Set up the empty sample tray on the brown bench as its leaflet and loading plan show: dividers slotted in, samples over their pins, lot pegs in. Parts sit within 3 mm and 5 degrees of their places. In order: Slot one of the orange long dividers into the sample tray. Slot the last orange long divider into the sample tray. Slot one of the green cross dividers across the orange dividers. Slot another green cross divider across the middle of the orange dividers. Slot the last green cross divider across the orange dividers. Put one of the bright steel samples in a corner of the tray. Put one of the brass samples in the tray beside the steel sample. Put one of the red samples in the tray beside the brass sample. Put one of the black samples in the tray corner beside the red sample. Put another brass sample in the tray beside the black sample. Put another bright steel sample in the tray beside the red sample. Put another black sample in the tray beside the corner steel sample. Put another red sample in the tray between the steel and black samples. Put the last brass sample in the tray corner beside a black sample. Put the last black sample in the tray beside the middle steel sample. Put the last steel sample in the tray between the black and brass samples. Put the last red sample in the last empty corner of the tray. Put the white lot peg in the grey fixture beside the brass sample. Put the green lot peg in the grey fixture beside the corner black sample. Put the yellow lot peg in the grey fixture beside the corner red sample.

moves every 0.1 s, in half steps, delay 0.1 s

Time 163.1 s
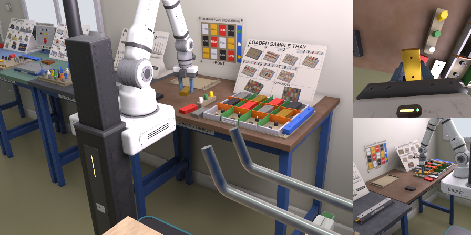C523 R504646669499600501592501460042e477505632

R582496425498526498500
R582496425498524500500
R584498424500524500500
R580502427500520498500
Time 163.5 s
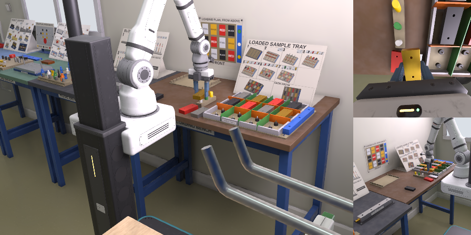C523 R521646653499600501583501444042e486504624

R576506431500514498500
R563512442498508498500
R547518458
R528522475
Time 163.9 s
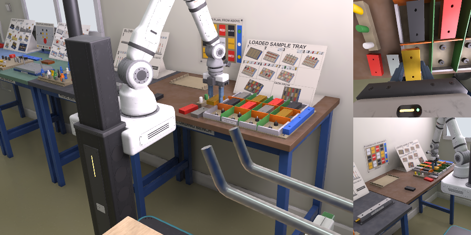C523 R535648640500600501577501437042e495506617

R513520491500500500500
R504514498
hold
R500498500
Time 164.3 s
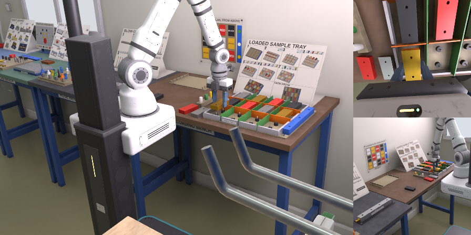C523 R539653637500600500577500436042e501510617

hold
R500498500
hold
hold
R500504500
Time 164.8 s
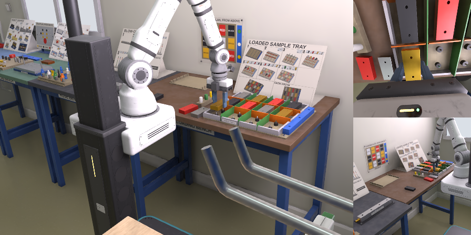C523 R539653637500600500577500437042e501510618

R500514500
R500520500
R498520500
R498518500
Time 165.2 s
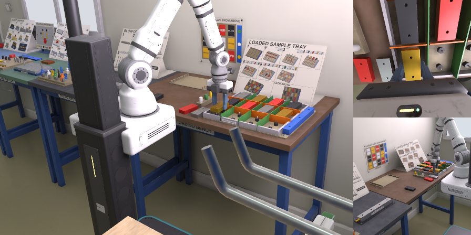C523 R539656637500600500577500437042e504512619

R500516500
R500510500
R500502498
hold
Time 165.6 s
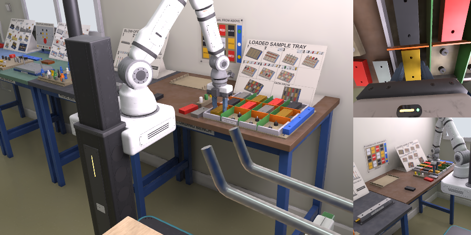C523 R539660637500600500577500436041e507514621

hold
R500496500
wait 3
R500500500500500500515
R500500500500500500512
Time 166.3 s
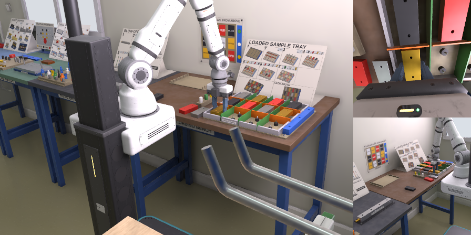C523 R539660637500600500577500437042e507514620

hold
hold
hold
R498488500
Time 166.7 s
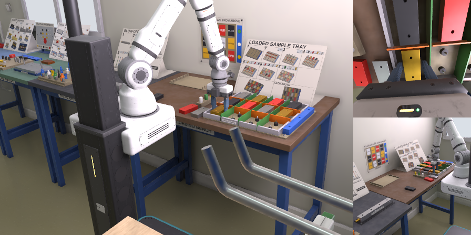C523 R539660637500600500577500437054e507514621

R498472500
R483456512
R462448529
R442458549500498500500
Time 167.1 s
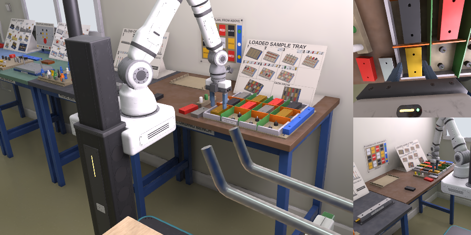C523 R537655638500600500577500436054e502511619

R427474563
R420490569500498502500
R418496569500498502500
R418500569500498502500
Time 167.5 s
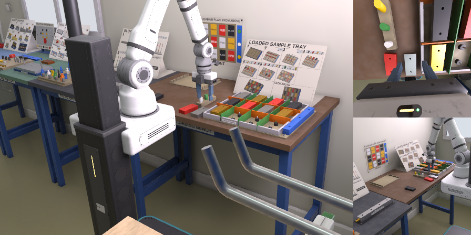C523 R521648652500600500578500438054e489506624

R418500571500498500500
R418500571500498500500
R418500571502496502500
R418500571
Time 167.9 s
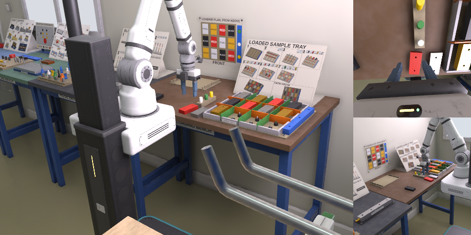C523 R503648668501600499579499439054e480505632

R418500571
R416500572500498500500
R416500572
R418502571502498502500
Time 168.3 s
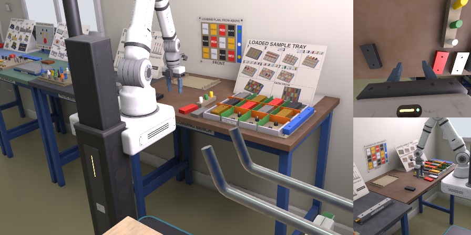C523 R485648683501600499580499440054e470507640

R418502571502498502500
R422504569
R427508565500498502500
R442514551
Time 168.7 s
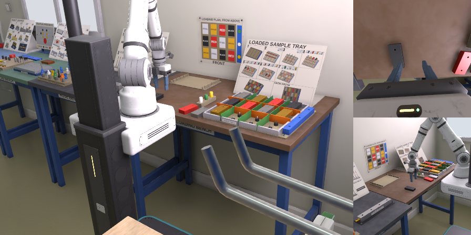C523 R468649698501600500581499441054e461510647

R459518536
R476520520
R491518509
R498514502
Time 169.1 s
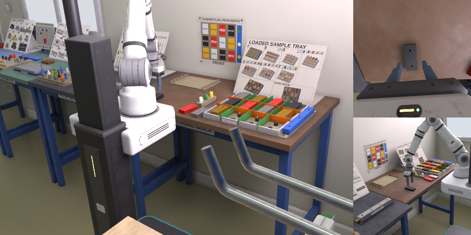C523 R460653705500600500581500442054e456514654

hold
R500502500
hold
hold
R500514504
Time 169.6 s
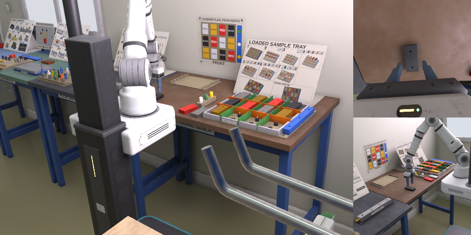C523 R460654705500600500581500442054e456515655

R499528506
R499540506500498498500
R500542502
R500534500
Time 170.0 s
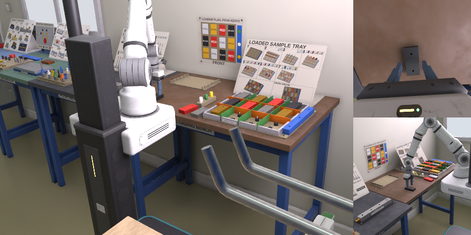C523 R460660706500600500582500442054e456519659

R500524500
R500512500
R500506500
hold
